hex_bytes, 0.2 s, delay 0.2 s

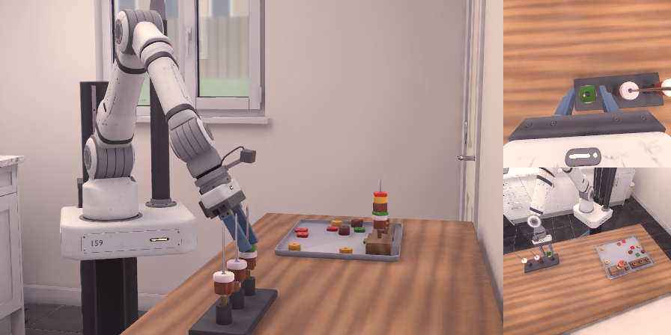R -8 312 1359, 48 87 -11, -23 0 -97, 46. Base. Camera 432, 0 12 99, 100 0 0

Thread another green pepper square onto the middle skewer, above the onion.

7697346E083D800799961800800800
